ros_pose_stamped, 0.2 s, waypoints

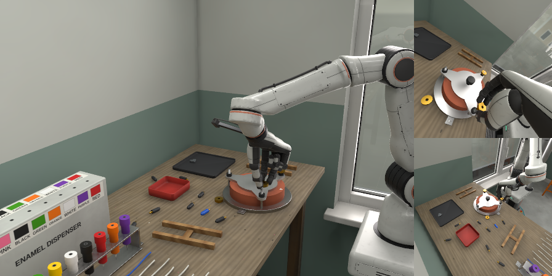R 471 157 113, 0 0 -100, -15 -99 0, 19, tips 18 47 176, 34 85 177, 9 90 178, -14 61 79, -31 60 72. Base. Camera 47 1217 648, 48 -81 -33, -86 -50 -1
pose: {position: {x: 0.4706, y: 0.1569, z: 0.1132}, orientation: {x: 0.997, y: -0.073, z: 0.000, w: 0.000}}
gripper: {position: 0.0188}
thumb: {thumb_x: 0.0183, thumb_y: 0.0475, thumb_z: 0.1760}
index: {index_x: 0.0337, index_y: 0.0848, index_z: 0.1774}
middle: {middle_x: 0.0089, middle_y: 0.0903, middle_z: 0.1778}
ring: {ring_x: -0.0144, ring_y: 0.0607, ring_z: 0.0794}
little: {little_x: -0.0312, little_y: 0.0596, little_z: 0.0721}
base: {forward: 0.0000, left: 0.0000, turn_left: 0.000}

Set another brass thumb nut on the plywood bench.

pose: {position: {x: 0.4713, y: 0.1569, z: 0.1147}, orientation: {x: 0.997, y: -0.073, z: 0.000, w: 0.001}}
gripper: {position: 0.0042}
thumb: {thumb_x: 0.0218, thumb_y: 0.0636, thumb_z: 0.1710}
index: {index_x: 0.0320, index_y: 0.0767, index_z: 0.1750}
middle: {middle_x: 0.0084, middle_y: 0.0792, middle_z: 0.1739}
ring: {ring_x: -0.0150, ring_y: 0.0618, ring_z: 0.0789}
little: {little_x: -0.0303, little_y: 0.0590, little_z: 0.0723}
base: {forward: 0.0000, left: -0.0002, turn_left: 0.000}
